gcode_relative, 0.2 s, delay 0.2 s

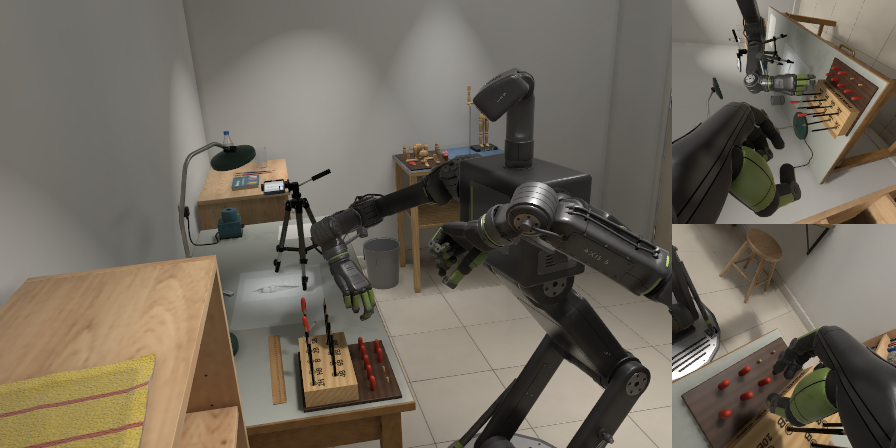R 396 -117 151, -1 -2 -100, -27 96 -2, 24, tips 15 27 124, 24 66 125, 6 67 125, -10 40 66, -21 39 60. L 374 263 401, 65 -18 -74, 28 96 2, 10, tips 18 -29 106, 18 -64 108, 7 -44 74, -10 -40 66, -21 -39 60. Base. Camera 788 1033 837, -27 -90 -34, -94 32 -8

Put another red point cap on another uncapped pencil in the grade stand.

T1 G91 G1 X-9.2 Y8.1 Z-25.6 A-0.3 B0.0 C0.6 S23.9
T2 G91 G1 X0.0 Y0.0 Z0.0 A0.0 B0.0 C0.0 S9.8
